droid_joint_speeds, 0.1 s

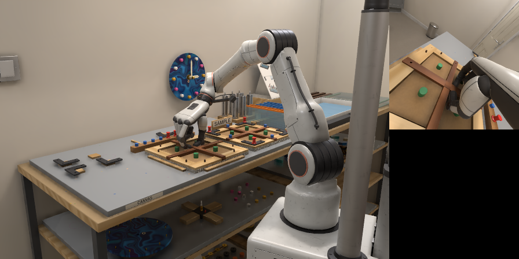R joints 35 26 91 10 99 -150, 553 -168 871, 0 11 -99, 30 95 11, 5, tips 25 48 154, 26 84 156, 9 64 89, -15 61 79, -31 59 73. Torso joints 380. Base. Camera -116 979 1312, 48 -84 -26, -87 -49 -1

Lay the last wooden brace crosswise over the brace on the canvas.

[-0.11, -0.08, 0.04, -0.09, -0.20, 0.21, 1.00, 0.000, 0.000, 0.000, 0.000, 0.000, 0.000, 0.000, 0.000, 0.000, 0.000, 0.000, 0.000, 0.000, 0.000, 0.000, 0.000, 0.000, 0.000, 0.00]
